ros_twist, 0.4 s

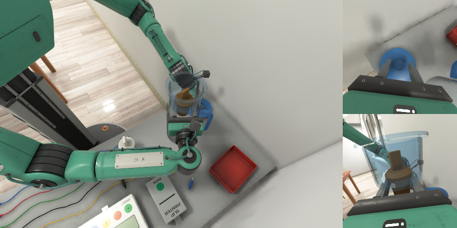R 555 181 1021, -43 90 0, 90 43 0, 53. L 590 352 843, 53 13 -84, 25 -97 1, 50. Base. Camera 655 -168 1507, -21 50 -84, 91 41 2

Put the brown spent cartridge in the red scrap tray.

right_twist: {linear: {x: 0.000, y: 0.000, z: 0.000}, angular: {x: 0.00, y: 0.00, z: 0.00}}
right_gripper: {position: 0.043}
left_twist: {linear: {x: 0.000, y: 0.002, z: 0.221}, angular: {x: -0.12, y: 0.14, z: 0.16}}
left_gripper: {position: 0.050}
cmd_vel: {linear: {x: 0.000, y: 0.000}, angular: {z: 0.000}}
